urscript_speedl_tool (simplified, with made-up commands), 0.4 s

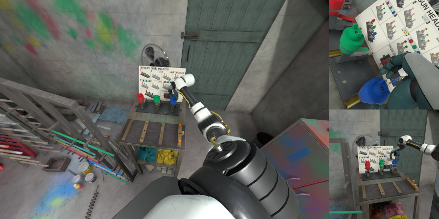R 69 555 679, 0 100 1, -49 0 87, 58, tips 14 10 124, 24 84 125, 7 83 125, -10 40 66, -21 39 60. Base. Head -40 45. Camera 1538, 0 71 70, 100 0 0

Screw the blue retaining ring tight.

speedl(in_tool([-0.005, -0.002, 0.027, 0.03, 0.00, -1.15]), a=5)
rq_move(100)
set_thumb([0.000, 0.000, 0.000])
set_index([0.000, 0.000, 0.000])
set_middle([0.000, 0.000, 0.000])
set_ring([0.000, 0.000, 0.000])
set_little([0.000, 0.000, 0.000])
set_base([0.000, 0.000, 0.000])
set_head([0.00, 0.00])
